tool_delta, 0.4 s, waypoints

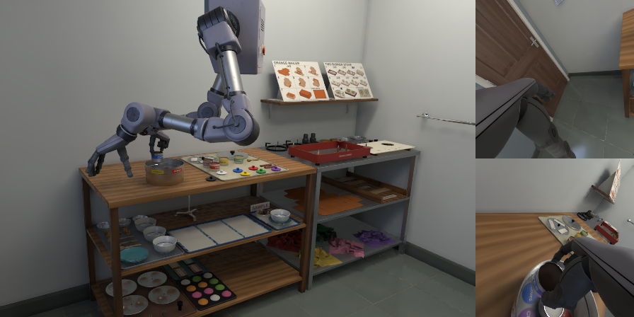R -392 457 1910, -9 99 6, 54 -1 84, 34, tips 14 14 124, 23 80 125, 5 45 63, -12 43 56, -28 40 51. L -398 362 1217, 0 100 0, 99 0 -14, 96, tips 15 12 123, 26 -105 124, 5 -106 125, -16 -106 122, -40 -102 103. Base. Camera 593, 1 24 97, 100 -3 0

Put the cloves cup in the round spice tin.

R497499540500499500485t503514498i499485498m500500500r500500500l500499500 L500500500 B500500500
